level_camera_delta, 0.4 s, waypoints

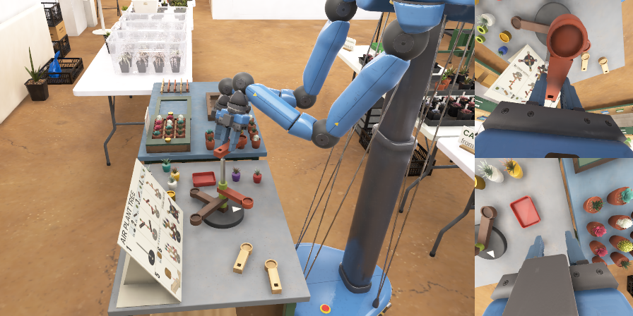R -66 797 1465, -18 98 0, 1 0 100, 45. L -18 669 1139, -21 94 -27, 78 0 -63, 29. Base. Camera 989, 1 53 85, 100 -2 0

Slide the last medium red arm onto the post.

R500500500 L507505534500500500488 B500500500
